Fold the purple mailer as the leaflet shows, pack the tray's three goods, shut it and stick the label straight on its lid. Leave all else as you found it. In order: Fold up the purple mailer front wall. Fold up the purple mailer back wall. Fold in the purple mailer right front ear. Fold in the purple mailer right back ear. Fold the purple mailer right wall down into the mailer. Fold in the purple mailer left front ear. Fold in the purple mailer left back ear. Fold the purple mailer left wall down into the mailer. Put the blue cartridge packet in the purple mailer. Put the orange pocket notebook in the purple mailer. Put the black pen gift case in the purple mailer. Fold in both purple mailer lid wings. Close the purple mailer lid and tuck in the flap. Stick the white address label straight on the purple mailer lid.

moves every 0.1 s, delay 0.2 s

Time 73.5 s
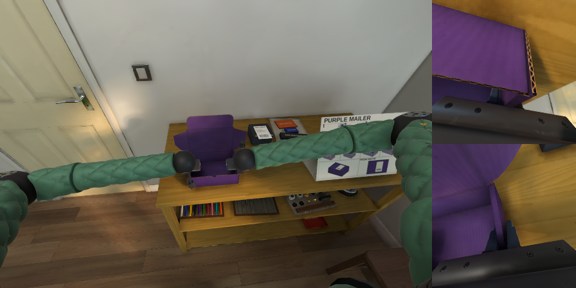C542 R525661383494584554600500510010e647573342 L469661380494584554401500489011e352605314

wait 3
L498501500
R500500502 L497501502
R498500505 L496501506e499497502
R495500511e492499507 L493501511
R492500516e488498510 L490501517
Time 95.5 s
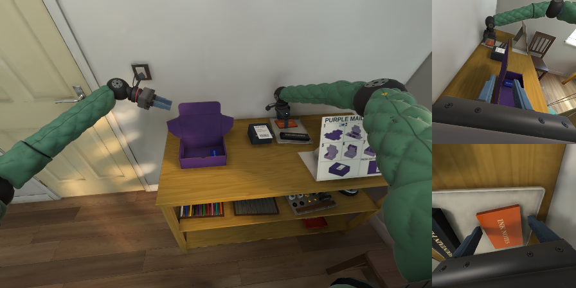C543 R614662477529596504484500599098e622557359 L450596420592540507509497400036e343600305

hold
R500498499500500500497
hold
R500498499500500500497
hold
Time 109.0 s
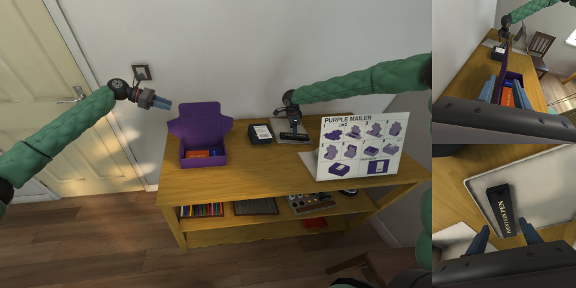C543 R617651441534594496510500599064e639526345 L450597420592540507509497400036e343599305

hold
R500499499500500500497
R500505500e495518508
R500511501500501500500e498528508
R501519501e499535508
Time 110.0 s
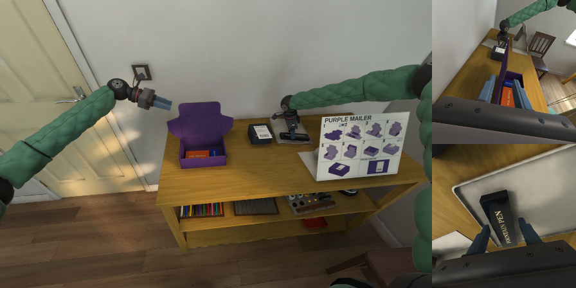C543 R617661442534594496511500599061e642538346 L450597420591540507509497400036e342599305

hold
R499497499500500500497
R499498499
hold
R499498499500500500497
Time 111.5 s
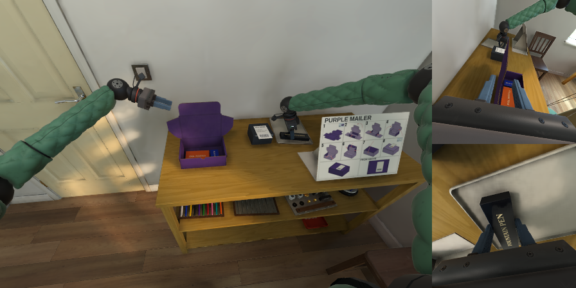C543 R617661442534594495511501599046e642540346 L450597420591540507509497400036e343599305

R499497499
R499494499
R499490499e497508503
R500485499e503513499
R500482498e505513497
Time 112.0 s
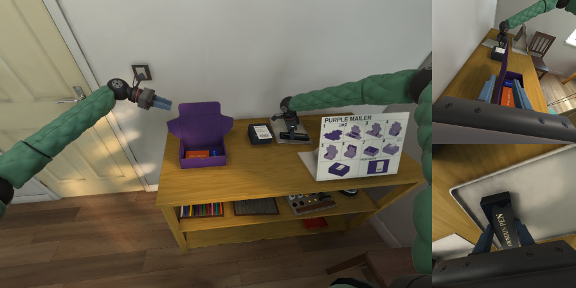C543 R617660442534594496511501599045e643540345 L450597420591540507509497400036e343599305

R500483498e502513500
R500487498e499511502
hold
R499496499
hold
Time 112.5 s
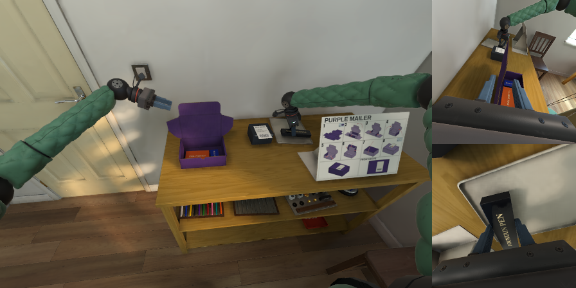C543 R617654442534594496512501599045e648543342 L450597420591540507509497400036e342599305

R499497499
hold
hold
R497489497e497508503
R493480494500499500500e502509499
R483471488500498500500
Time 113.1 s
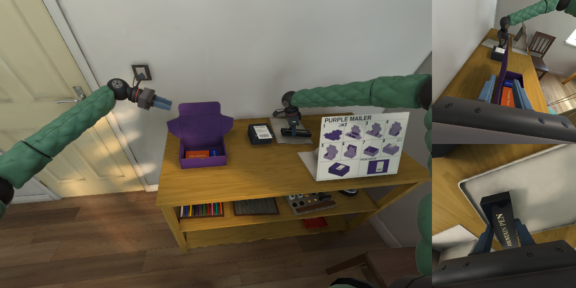C543 R617653442534594496511501599045e648543341 L450597420591540507509497400036e343599305

R473467482500497500500
R462472475500497500500
R455482470500497500500e493492505
R451491467500497499500e489494509
R451494468500497499500e487496511
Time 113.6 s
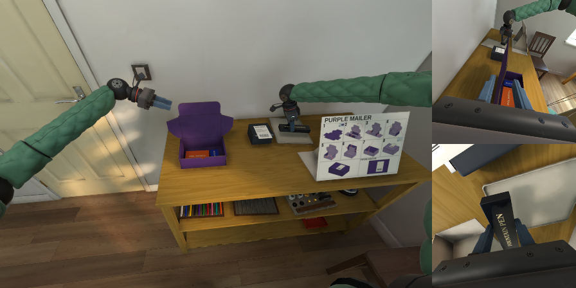C543 R604641434534594497507500600045e652539338 L450596420591540507509497400036e342599305

R450495467500497500500e485498513
R450495467499497500500e482498515
R449495471499497500500e478498518
R447497475500497500500e473501522
R443498480500497500500e468501525
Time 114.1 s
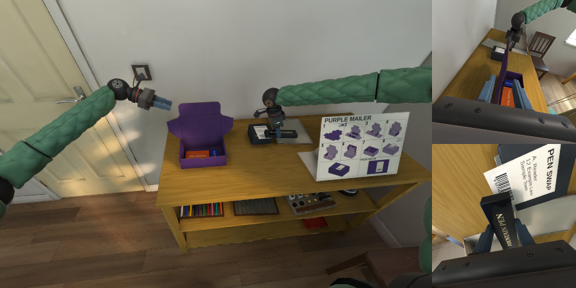C543 R580638418535594499502500600045e647536341 L450597421592540507509497400036e343600305

R444499485500497500500e463501527
R443498488499497501500e459502528
R442498489499497501500e457504528
R443499488500497500500e456506527
R443500488e454507526
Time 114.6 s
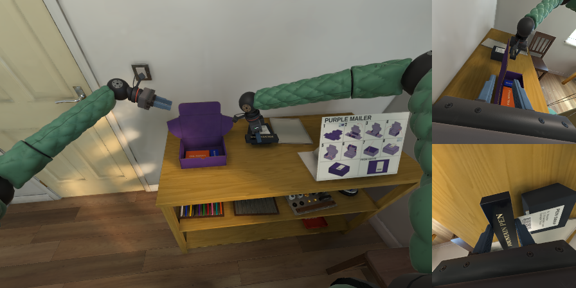C543 R551638410534594501496501600045e631535353 L450597421592540507509497400036e343599305

R442499490500498500500e451506525
R442499492e448506524
R443500493500499501500e447507522
R442500494
R442500494
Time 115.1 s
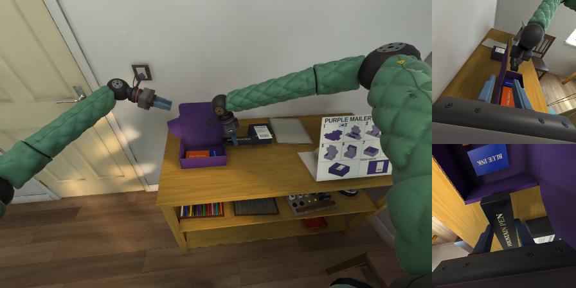C543 R521639405535594502493501600045e608536364 L450597420592540507509497400036e343599305

R444500495500499500500e445512516
R445504495e444512514
R451509495e449515511
R463521496e456524509
R477530498e469527506
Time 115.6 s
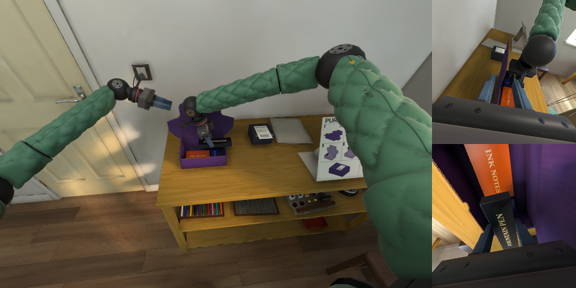C543 R491641403535594502491501600045e583540371 L450597420592539507509497400036e344599305

R491533498e479526504
R498528499
R501520499
R501510499501500500513
R501504498
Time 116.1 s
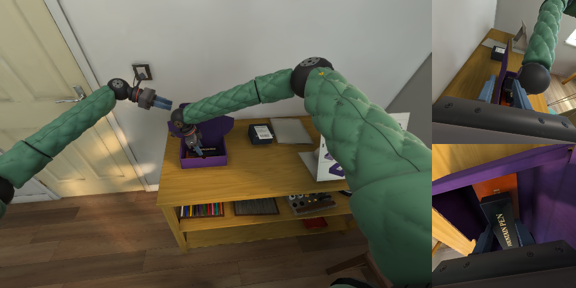C543 R483655402534594502491501600045e575549373 L451597420592540507509497400036e344599305

hold
hold
hold
hold
hold
hold
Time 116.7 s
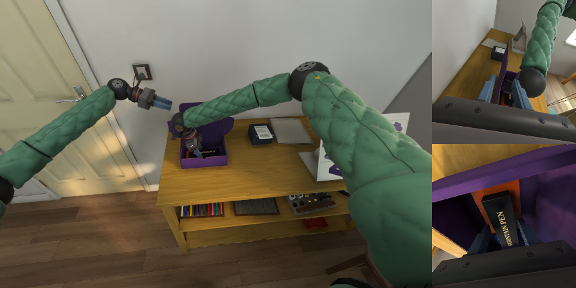C543 R483657402535594503491500600058e575549373 L451597420592540507509497400036e344599305

R502498500
hold
R502499500
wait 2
R501493499500500504500 L508501500
R501485499499500509500 L516504501500500500497
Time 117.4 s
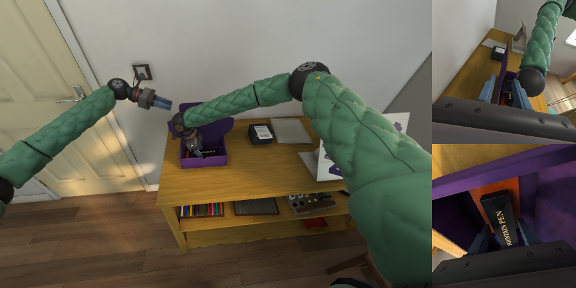C543 R483657403535594503491500600058e575550373 L451597420592540507509497400036e344599305

R503474500498500516500 L526508502
R505467500498500520497e546498492 L529510503500500500497
R511463500498500519500 L525508502e516508513
R518464500499500515497 L516505500500500500497
R530470501499500510500 L507501500
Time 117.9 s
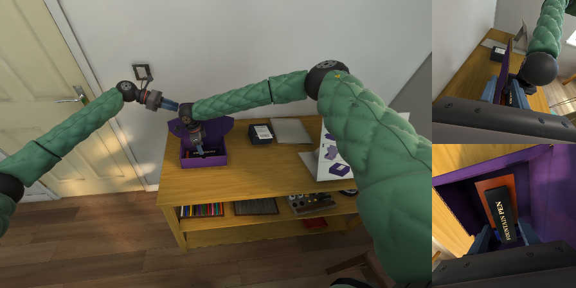C543 R484646403512599501491500600055e594546370 L461600422592539507509497400031e349602310

R542480501499500505497 L503501499500500500497
R550485503
R553486503500500500497e540497483 L501498499501500500497
R553487503500500500500e538496482
R552486503500500502497e538497480 L501498499500500500497
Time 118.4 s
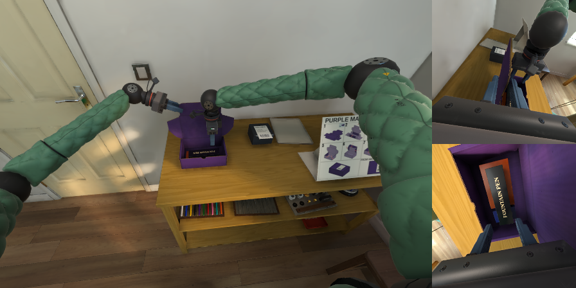C543 R502635404500600500491500600046e619544361 L463602422592539507509497400022e349603310

R544485504499500507500
R537482506498500512497 L501499498501500500497
R529480508497500518500 L501499495505500501500
R522479508496501523497 L501499492511500501497
R519478509496501525500e535522473 L501500486520500502500
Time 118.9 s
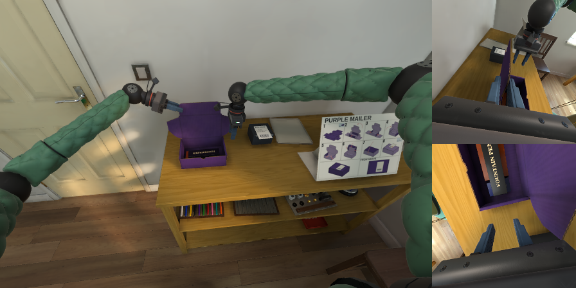C543 R525627407487599498491501600041e643545347 L463602422592539508509498400016e348603310

R518478510497500525497e529522476 L501501481527500502497
R513478514497500523500e518521483 L501501478531500503500
R505482520497501519500e505518495 L501503479532500503497
R493486529498500512500e486513513 L501505482533500503500e499516489
R484490535e474508524 L500506485533500502500e498525476
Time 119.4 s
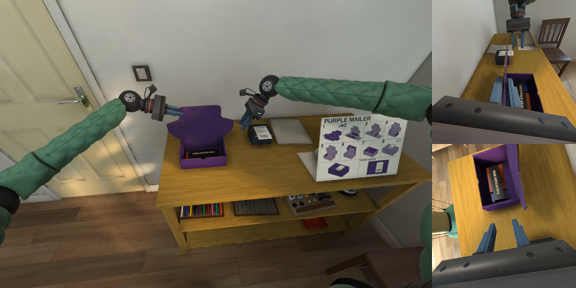C543 R533619412451587493491503600035e656553335 L463603415590537522508534406010e343608301

R482494530500500501500e472505525 L499507488533500502500e504519486
R486497521e477503520 L499508490533500502500e508534477
R493497510 L500509493534499503500
L501511493534499503500
L500511496534499503497
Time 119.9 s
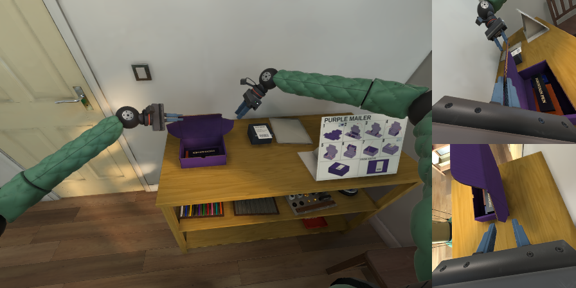C543 R528614428442581491491504599035e648555342 L464606408589521540505583445005e341622285

R500498499 L501511497533500503500
L500511499532500503500
L500510500533500503500
L500510501533500503500
L500510502532500503500
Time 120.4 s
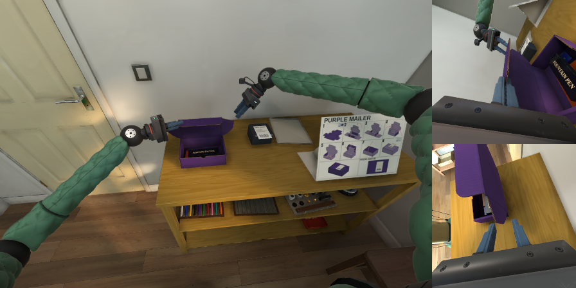C543 R527614428442581492491504600035e648555343 L464611406588499547500600501002e356647274

L500510503532500503507
L501509503529499502500e554534499
L500508503524499501500e543524503
L500505502515499501523e528513505
L500501500504500500500
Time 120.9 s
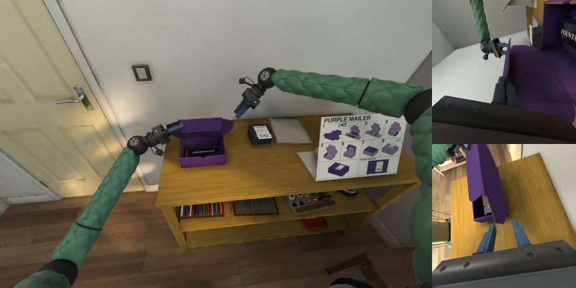C542 R527614428442581492491504600035e648555343 L464616408589478541495583555002e381667270

L500495497494500499527
L499490495485500499500
L498487492479500498510
L493485490477500498500
L486488488479500498497
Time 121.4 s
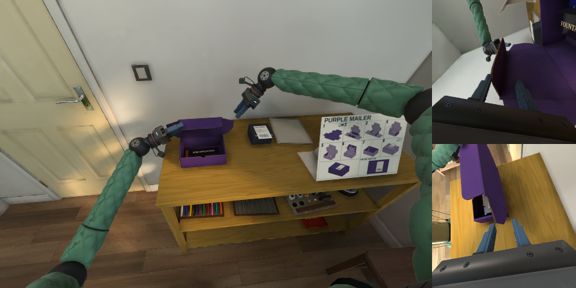C543 R527614428442581492491504600035e648555343 L464614407588480542495586551056e375663269

L476492487488502502500e462473497
L470496488497504507500
L471496494505507515497
L477497501510509521500
L481496506514511526497
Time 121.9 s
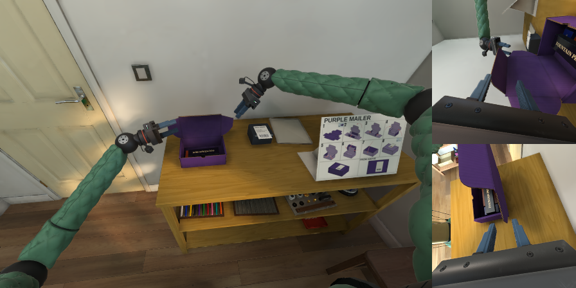C543 R527614428442581492491504600035e648555343 L454611402590494543491595530050e355649268

L483496508515512528500
L483494509515513529497
L484495508514513528500
L484494508514512528497
L484495509515513529500
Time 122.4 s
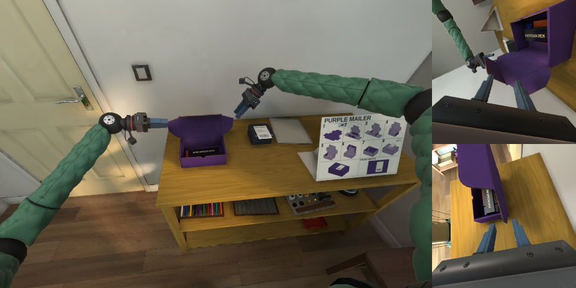C543 R527614428442581492491504600035e648555342 L445610406592529527461572557044e346631282

L486497510515515527497
L490500511515517524500
L495504513514521521497e511477536
L499507515514524519500e516480538
L501508516513526517500e520483538
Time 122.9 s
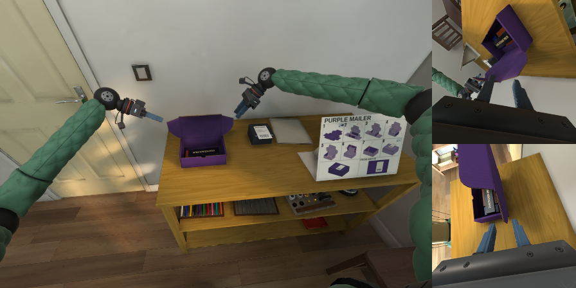C543 R527614428442581492491504600035e648555342 L438609411576563517455533583035e344615296

L502508515512524515500e520485534
L502506511510519513500
L501503507507514509500
L500501502503507505500
L499499500
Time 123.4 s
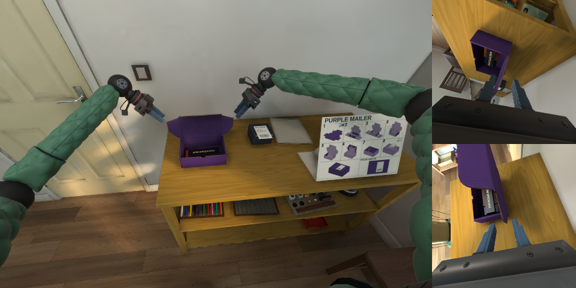C543 R527614428442581492491504600035e648555342 L438614419561579504487505599035e350608309

hold
hold
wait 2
R498499499
hold
hold
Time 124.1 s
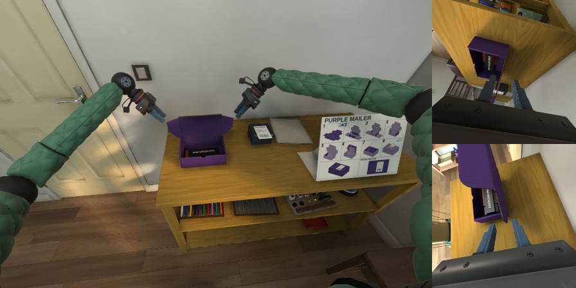C543 R527614428442581492491504600035e648555342 L438614419559581502491504600035e351607310

hold
R496503497503500501497 L503503498503500500497
R492508496505500501500 L507509498505500500500
R488515495506500500500 L512516498506500500500
R486518496505500500497 L515518499505500500500
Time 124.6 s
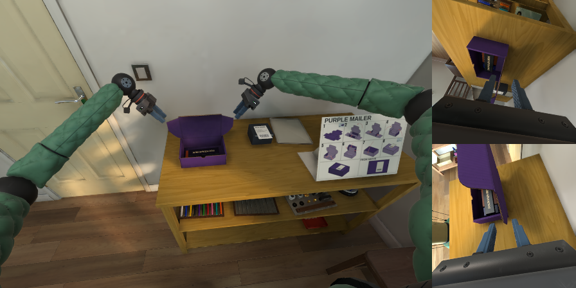C543 R525616427441581494491500600031e649556342 L440616419559581505491500600034e351609309

R487517497 L513517499503500500497
R490512499501500500497e487507510 L509511500
R495504499 L504504500500500500497
R498500498500500500497
L500499498500500500497
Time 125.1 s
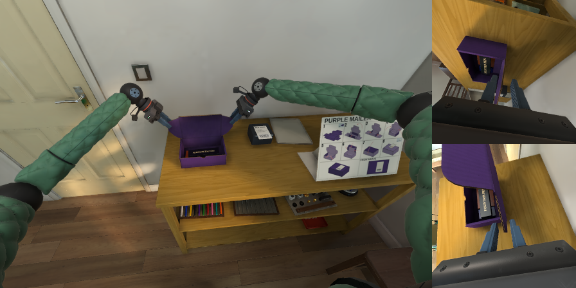C543 R520624426441581498491496599025e646559343 L445624419559581509491496600026e353613308

R500498499500500500497
L499498499501500500497
R500499499500500500497
L499499499500500500497
R500498498500500500497
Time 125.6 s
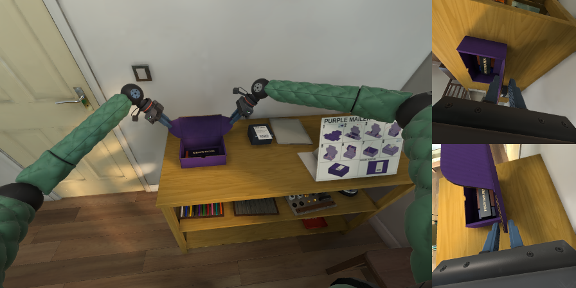C543 R520624426441581498491496599016e646559344 L445624419558581509491495599020e353613308

L500498499500500500497
R499498499500500500497
L500498498500500500497
R499499499500500500497
L500499499500500500497
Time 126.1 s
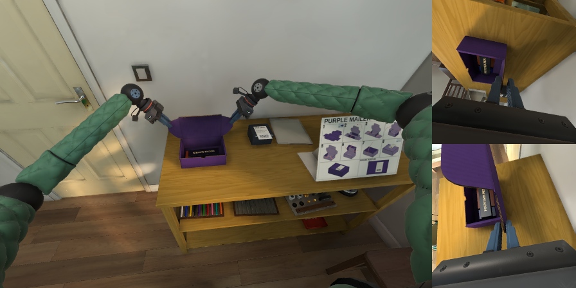C543 R520624426441581498491496599010e646559344 L445624419558581509491495599011e353613308

R500498499501500500497
L500499499500500500497
hold
L499498499
hold
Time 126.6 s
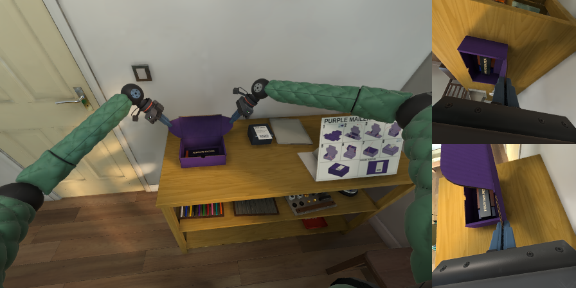C543 R520624426441581498491496599002e646559343 L445624419558581509491496600002e353613308

R500498498500500500507
R500498498500501500500 L499498498500499500507
R500498497500505500500 L500498497500495500500
R500498495500510500500 L500499495500490500500
R499498491500518501500 L501499491501482499500
R498498488500525501500e508489494 L502499489501475499500
R497499488500528501500e505485497 L504499488500473499500
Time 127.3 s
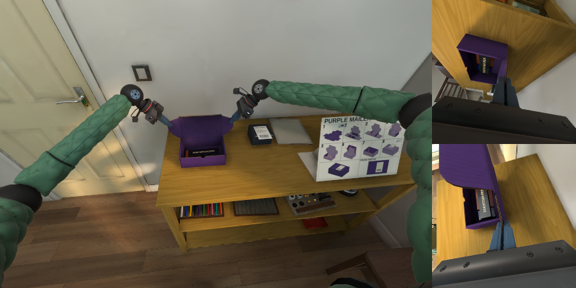C543 R520624425441581504501496600002e650558341 L445624418557581515481496598003e350614304

R496499488500528501500e501486499 L505499489500472498500
R495499489499528501500e498493502 L506499490500472498500
R494501489499528501507e498509503 L507501491500472498500
R493500490500529502500e495516505 L509499491500471499500e505506500
R493502489501528502500 L510501491501472499500e512517502
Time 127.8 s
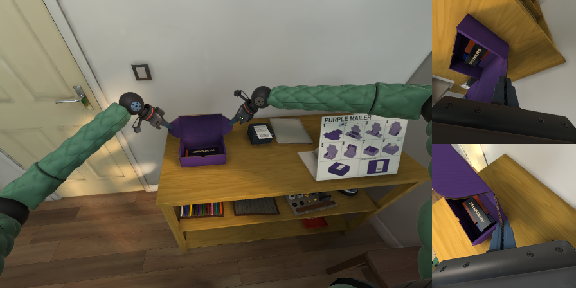C543 R519623421447580529543496590003e653551338 L447623414547579539441496581003e347617298

R491500489502529502500 L510500491502471498500e518520503
R490501490503529502500 L511501492503472498500
R489501490503530503500 L511501492504471498500
R489501491504529504500 L512501493505472497500
R489501492504529504500e471521521 L512501494505472497500
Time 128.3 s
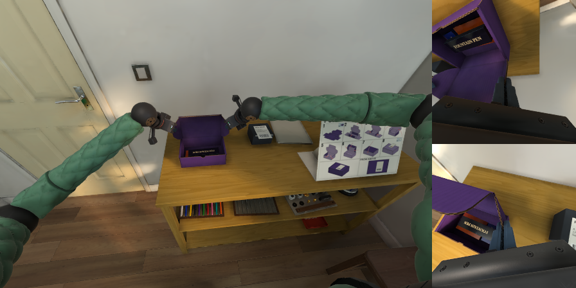C543 R515624416466577554582496557003e650558341 L452624410524577559409496541003e351625297

R488501493505528504500e466519523 L512502495505472497500
R489503491508524505500e470520519 L511504493508475497500
R492507489512519505500 L509508490513481498500
R496512485519512504500 L506512486519489499500
R499516482524505503500e492534499 L503516483524496501500
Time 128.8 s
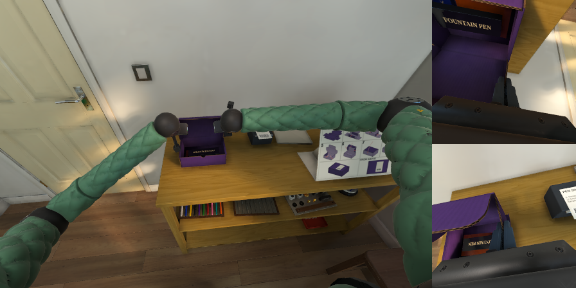C543 R510626411493568573600501508003e635569351 L458626406493568573401501489003e368639300

R501520482528501503500e496536495 L502520482527499502500e489522459
R501520484527500502500e494536495 L501521484527500503500e491520459
R501517488522500502500e493531496 L501518488522500502500e495517467
R500513491516500501500e493523498 L501514491515501502519
R500507496509500500500e494512500 L500508495508501502500
